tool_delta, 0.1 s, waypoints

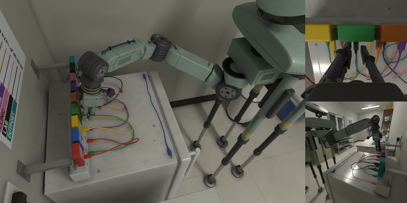R -222 680 468, -25 97 -7, -25 0 97, 22. Base. Camera 821, 4 78 62, 100 -5 0

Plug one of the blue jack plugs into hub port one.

R494497483500500500500 B500500500
